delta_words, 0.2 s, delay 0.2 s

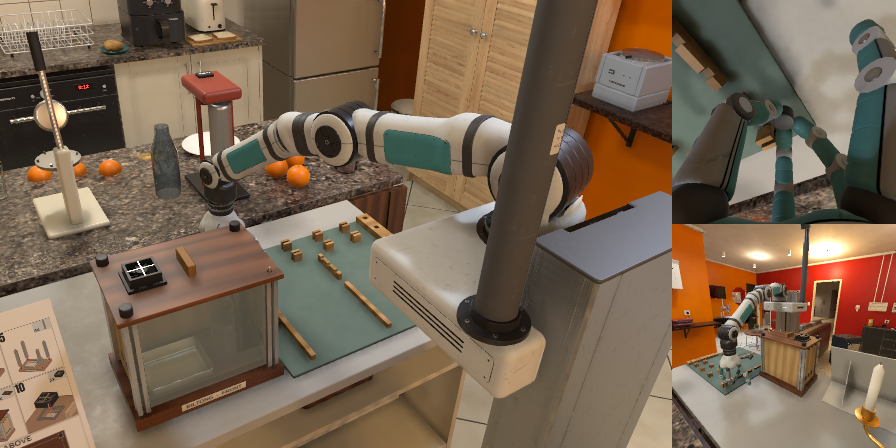R -235 887 1228, -1 100 0, -60 0 80, 16, tips 0 -16 146, 89 -29 145, 9 13 147, -9 13 146, -89 -29 145. Base. Camera 935, 2 53 85, 100 -5 0

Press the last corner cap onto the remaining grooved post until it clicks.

R right 11 up 92 near 15 cw 1 close 15t500515491i500500500m492488492r508489493l500500500 B500500500
